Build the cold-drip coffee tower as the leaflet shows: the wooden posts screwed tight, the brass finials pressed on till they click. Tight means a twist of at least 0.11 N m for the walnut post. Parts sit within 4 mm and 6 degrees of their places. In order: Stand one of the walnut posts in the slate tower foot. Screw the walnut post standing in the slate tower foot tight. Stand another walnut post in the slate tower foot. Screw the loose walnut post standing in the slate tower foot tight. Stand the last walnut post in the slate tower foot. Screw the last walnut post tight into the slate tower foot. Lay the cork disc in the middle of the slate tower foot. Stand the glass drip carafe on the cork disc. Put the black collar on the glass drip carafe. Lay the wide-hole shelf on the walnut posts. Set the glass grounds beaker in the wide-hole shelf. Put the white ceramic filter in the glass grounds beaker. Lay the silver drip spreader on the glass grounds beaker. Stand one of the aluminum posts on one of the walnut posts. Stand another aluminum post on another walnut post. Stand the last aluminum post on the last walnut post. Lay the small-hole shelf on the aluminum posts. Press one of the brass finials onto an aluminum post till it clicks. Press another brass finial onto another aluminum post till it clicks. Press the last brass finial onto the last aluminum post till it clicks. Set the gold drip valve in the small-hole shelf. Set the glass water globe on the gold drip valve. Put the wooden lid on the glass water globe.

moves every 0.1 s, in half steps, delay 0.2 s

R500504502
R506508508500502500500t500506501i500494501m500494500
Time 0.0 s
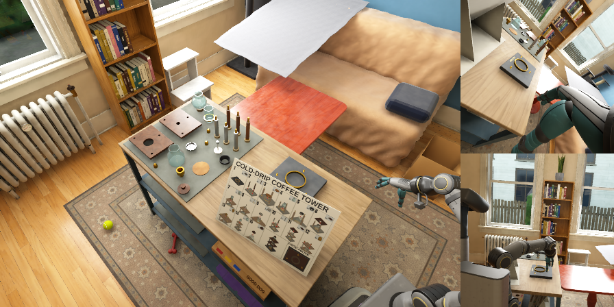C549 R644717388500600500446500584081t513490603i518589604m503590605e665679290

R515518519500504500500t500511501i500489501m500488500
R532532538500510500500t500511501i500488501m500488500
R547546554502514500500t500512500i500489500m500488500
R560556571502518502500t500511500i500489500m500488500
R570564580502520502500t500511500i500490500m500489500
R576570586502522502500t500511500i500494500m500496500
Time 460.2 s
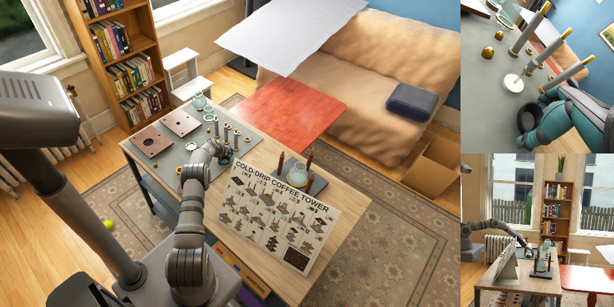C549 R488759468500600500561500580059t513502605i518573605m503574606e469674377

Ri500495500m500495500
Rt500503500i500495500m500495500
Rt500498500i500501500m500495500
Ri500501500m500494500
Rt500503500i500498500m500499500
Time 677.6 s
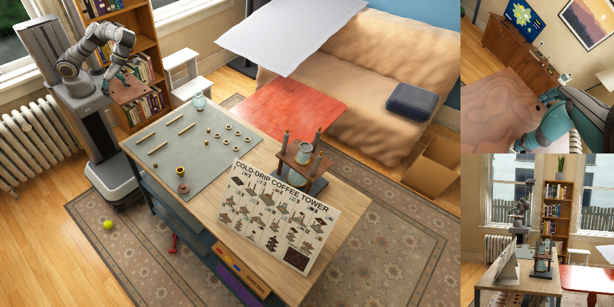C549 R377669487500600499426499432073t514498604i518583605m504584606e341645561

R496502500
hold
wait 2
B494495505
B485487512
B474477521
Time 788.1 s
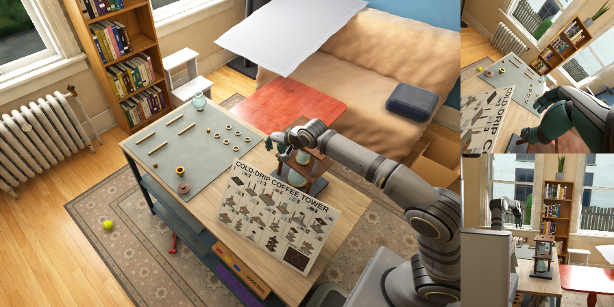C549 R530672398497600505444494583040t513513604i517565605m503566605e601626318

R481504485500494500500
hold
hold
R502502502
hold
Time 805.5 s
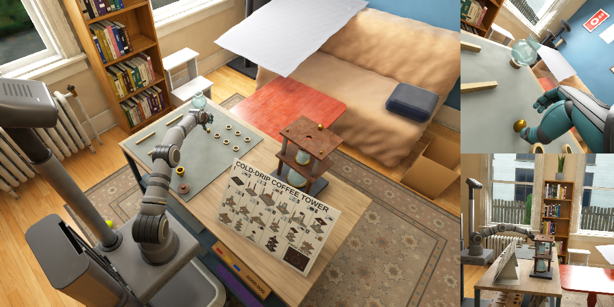C549 R464751521505599511537488592040t513513604i517565605m503566605e436693415

R500546498
R500542498
R500532498
R502522498
hold
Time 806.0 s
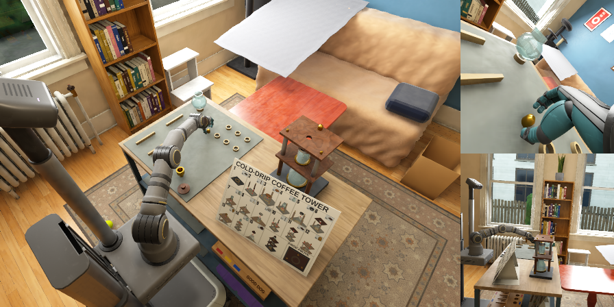C549 R464758520504599511537488592040t513513604i517565605m503566605e436696416

hold
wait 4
Rt500505500i500495500m500495500
hold
Rt500505500m500495500
Rt500504500i500496500m500495500
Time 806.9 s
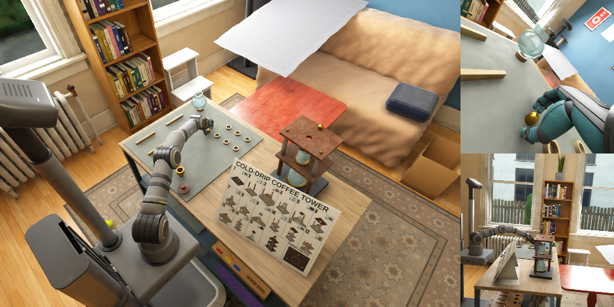C549 R464760520504599511537488592034t513516604i517562605m503563605e436697417

Rt500504500i500496500m500495500
Rt500504500m500495500
Rt500504500i500496500m500495500
Rt500504500i500496500m500495500
Rt500504500m500494500
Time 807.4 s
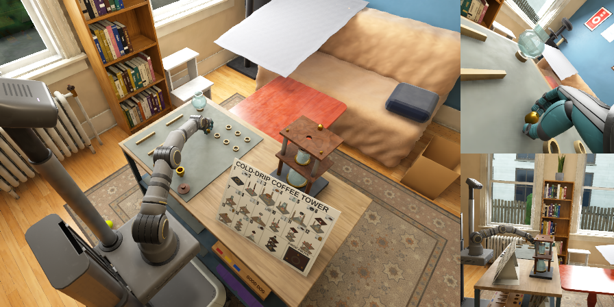C549 R464760520504599511537488592022t513521605i517557605m503555605e436697417

Rt499504500i500496500m500494500
Rt499504500i500496501m500494500
Rt499500500m500499499
Rt500505498i500499499m500498498
Rt501511497i500495498m500496498
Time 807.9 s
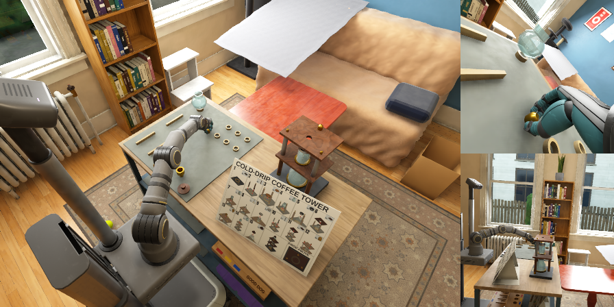C549 R464760520504599511537488592015t513524605i517552606m503550606e436697417

Rt502517494i500492496m500494498
Rt502516495i500491497
Rt501514496i500492497
Rt500510497i499493498m501495498
R502490498i499493498
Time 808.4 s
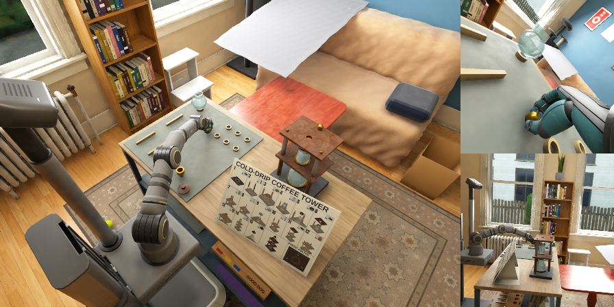C549 R464760520504599511537488592012t513527604i518552605m503549605e436697417

R502472498
R513448489
R531428476500502500500
R552418459500504500500
R571416444500506500500
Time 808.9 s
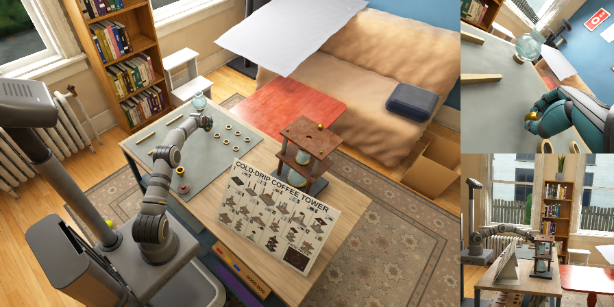C549 R466753519505599511537488592012t513526604i517552605m504549605e437692415

R586422432500508500500
R594428425
R594436425498506500500t500513496i500492497
R586444432t501514496i500491497
R571456444498504500500t500512497i500493498
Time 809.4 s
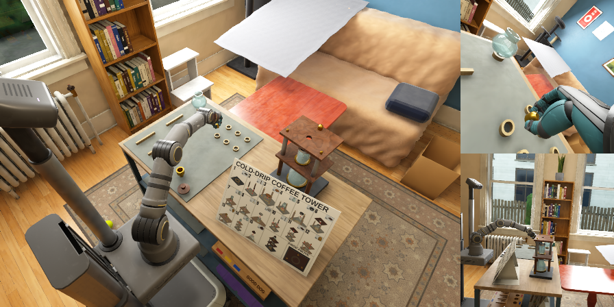C549 R482738507505599511541488590012t513526604i518552605m504549605e442677406

R552468459t500511497
R533480474
R517490487
hold
hold
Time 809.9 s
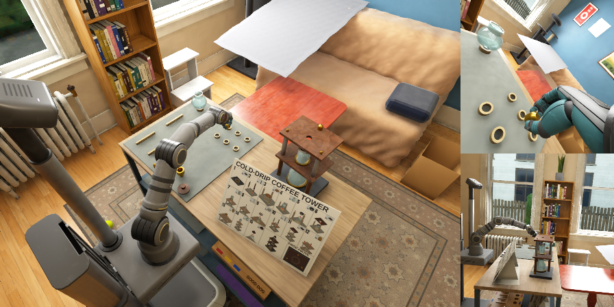C549 R492731499505599511543488590012t513526604i518552605m504549605e446672401

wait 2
R502494498e494490500
R502480498e494476500
R500462498e496458500
R500446498e498446498
R502434498e498440498
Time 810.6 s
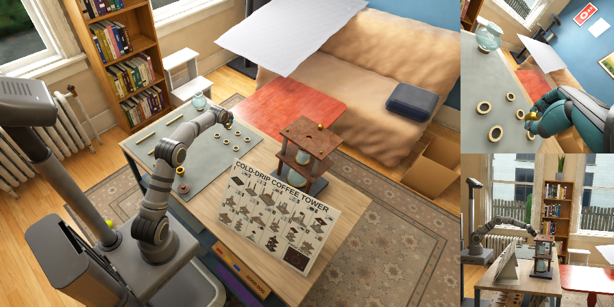C549 R492728499505599510543488590012t513526604i518552605m504549605e446670401

R502432498e498438498
R502434498e498438498
R500440498e500440498
R500444500e500442498
R500446500e500442498
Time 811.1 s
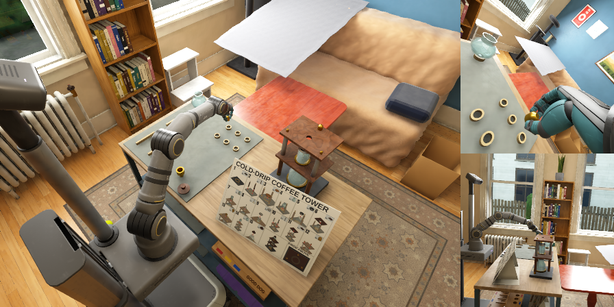C549 R492715499505599510543488590012t513526604i518552605m504549605e446658400

R502446498e500442500
R502448498e500442500
R502450498e500442500
R502460498e500446500
R502474498e500462500
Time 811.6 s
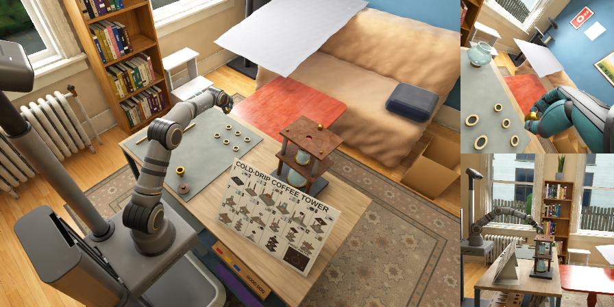C549 R492704499505599510543488590012t513526604i518552605m504549605e446647401

hold
Rt501511497m500496499
hold
hold
B500497500
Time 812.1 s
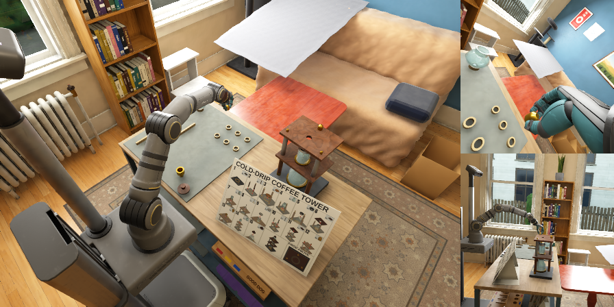C549 R492701499505599510543488590012t513526604i518552605m503549606e446642401

B497487500
B492472499
B488458498
R502498492 B487453498
B488457499
